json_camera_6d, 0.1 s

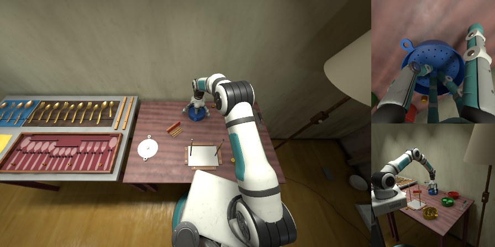R 85 -93 1017, 1 54 84, 22 -82 52, 12, tips 0 -14 146, 100 -32 140, 9 12 146, -8 11 147, -89 -29 145. Base. Camera 847, 0 -54 -84
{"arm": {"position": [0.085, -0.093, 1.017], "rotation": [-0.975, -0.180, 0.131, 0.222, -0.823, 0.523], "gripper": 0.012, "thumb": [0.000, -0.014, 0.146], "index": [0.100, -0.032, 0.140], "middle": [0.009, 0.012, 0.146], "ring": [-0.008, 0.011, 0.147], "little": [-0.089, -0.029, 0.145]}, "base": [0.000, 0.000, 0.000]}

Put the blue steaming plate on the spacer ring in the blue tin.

{"arm": {"position": [0.084, -0.091, 1.019], "rotation": [-0.975, -0.180, 0.130, 0.222, -0.823, 0.523], "gripper": 0.000, "thumb": [0.000, -0.006, 0.142], "index": [0.100, -0.032, 0.141], "middle": [0.005, 0.006, 0.142], "ring": [-0.003, 0.005, 0.143], "little": [-0.089, -0.029, 0.145]}, "base": [0.000, 0.000, 0.000]}
